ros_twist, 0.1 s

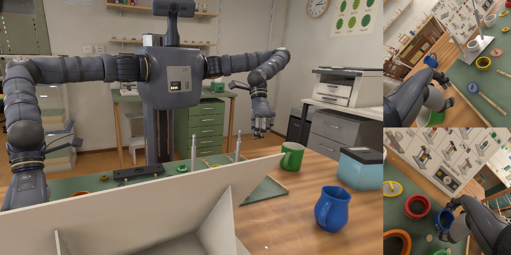R 470 -556 34, 0 0 -100, 99 -11 0, 52, tips 15 12 124, 23 80 125, 6 79 126, -10 40 66, -21 39 59. L 470 127 142, 0 -1 -100, -86 51 0, 27, tips 15 -26 124, 23 -68 125, 7 -68 125, -10 -40 66, -21 -39 60. Base. Camera 977 -500 411, -79 53 -31, 55 84 2

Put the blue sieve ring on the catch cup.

right_twist: {linear: {x: -0.004, y: 0.001, z: 0.009}, angular: {x: 0.00, y: 0.00, z: 0.00}}
right_gripper: {position: 0.035}
right_thumb: {thumb_x: 0.010, thumb_y: 0.123, thumb_z: -0.020}
right_index: {index_x: -0.005, index_y: -0.058, index_z: -0.005}
right_middle: {middle_x: 0.000, middle_y: -0.056, middle_z: -0.015}
right_ring: {ring_x: 0.000, ring_y: 0.001, ring_z: -0.017}
right_little: {little_x: 0.004, little_y: -0.002, little_z: -0.017}
left_twist: {linear: {x: 0.000, y: 0.000, z: 0.000}, angular: {x: 0.00, y: 0.00, z: 0.00}}
left_gripper: {position: 0.027}
left_thumb: {thumb_x: 0.000, thumb_y: 0.000, thumb_z: 0.000}
left_index: {index_x: 0.000, index_y: 0.000, index_z: 0.000}
left_middle: {middle_x: 0.000, middle_y: 0.000, middle_z: 0.000}
left_ring: {ring_x: 0.000, ring_y: 0.000, ring_z: 0.000}
left_little: {little_x: 0.000, little_y: 0.000, little_z: 0.000}
cmd_vel: {linear: {x: 0.000, y: 0.000}, angular: {z: 0.00}}
